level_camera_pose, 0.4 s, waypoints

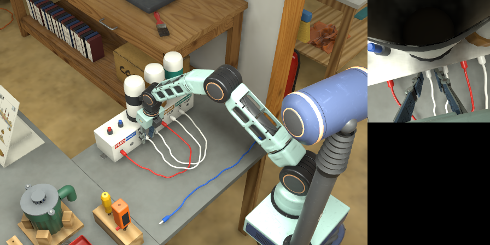R -155 1365 1203, -15 98 15, 71 0 70, 36. Base. Camera 1422, 0 73 68, 100 0 0
R461841551485598515571500570036 B500500500

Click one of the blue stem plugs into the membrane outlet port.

R466833549486598516576500565036
